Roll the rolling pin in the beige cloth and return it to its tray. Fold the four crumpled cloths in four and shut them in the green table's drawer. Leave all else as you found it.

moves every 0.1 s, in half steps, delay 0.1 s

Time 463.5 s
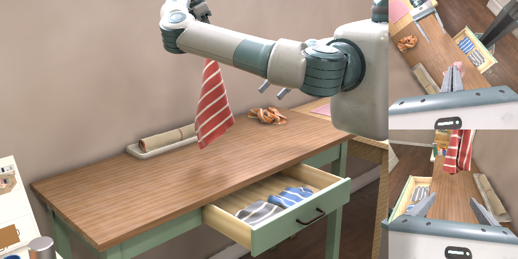C520 R568627701428557460451500587109e698574707 L515573669537593506516500401002e485545587

hold
hold
hold
hold
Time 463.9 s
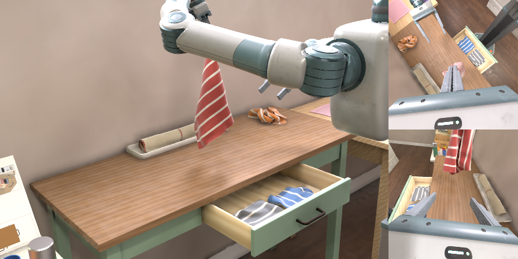C520 R568627701428557460451500587109e698574707 L515573669537593506516500401002e485545587

hold
hold
hold
hold
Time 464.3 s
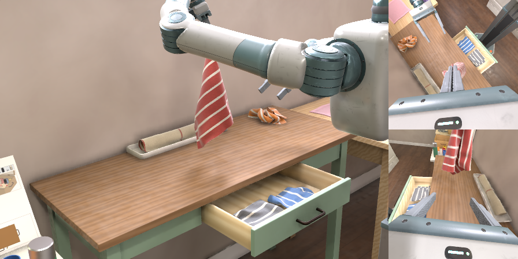C520 R568627701428557460451500587109e698574707 L515573669537593506516500401002e485545587

hold
hold
hold
hold
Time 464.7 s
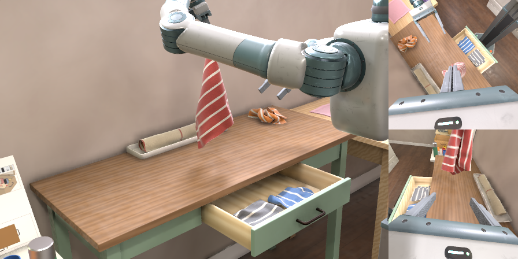C520 R568627701428557460451500587109e698574707 L515573669537593506516500401002e485545587

hold
hold
hold
hold
